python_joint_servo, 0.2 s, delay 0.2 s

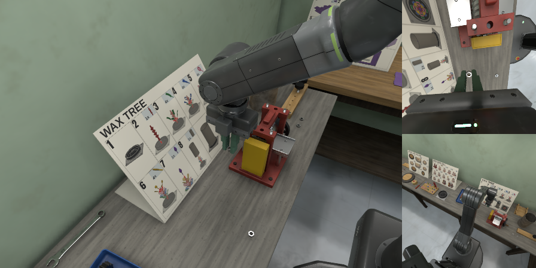R joints -3 31 93 0 56 -84, 517 -37 163, 0 1 -100, -100 4 0, 12. Torso joints 454. Camera 326 355 626, 42 -59 -69, -84 -54 -5
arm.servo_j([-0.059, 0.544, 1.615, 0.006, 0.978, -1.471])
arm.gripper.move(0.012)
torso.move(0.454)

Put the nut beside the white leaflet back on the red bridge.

arm.servo_j([0.095, 0.475, 1.575, -0.002, 1.094, -2.460])
arm.gripper.move(0.007)
